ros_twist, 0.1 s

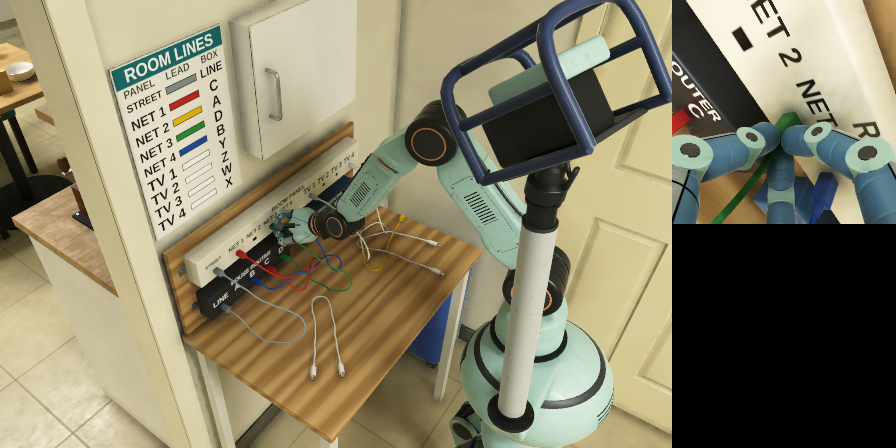R 635 79 210, 86 0 -51, 26 -86 43, 5, tips 0 -12 146, 7 3 145, -12 4 147. Base. Camera -185 913 1200, 46 -61 -64, -80 -60 -1

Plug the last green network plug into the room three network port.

twist: {linear: {x: -0.021, y: -0.004, z: -0.006}, angular: {x: 0.00, y: 0.00, z: 0.00}}
gripper: {position: 0.000}
thumb: {thumb_x: 0.000, thumb_y: 0.000, thumb_z: 0.000}
index: {index_x: 0.000, index_y: 0.000, index_z: 0.000}
middle: {middle_x: 0.000, middle_y: 0.000, middle_z: 0.000}
cmd_vel: {linear: {x: 0.000, y: 0.000}, angular: {z: 0.00}}
